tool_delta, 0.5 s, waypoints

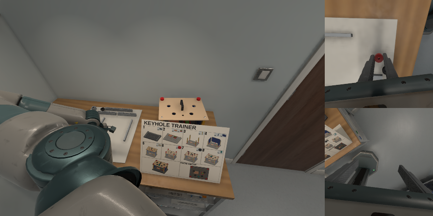R 463 220 23, 0 100 0, 68 0 -74, 128. L -324 679 403, 0 100 0, 7 0 -100, 26. Base. Head 47 41. Camera 722, 0 66 75, 100 0 0

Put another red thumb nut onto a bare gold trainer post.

R500500500500500500500 L603433406500500438474 B500500500
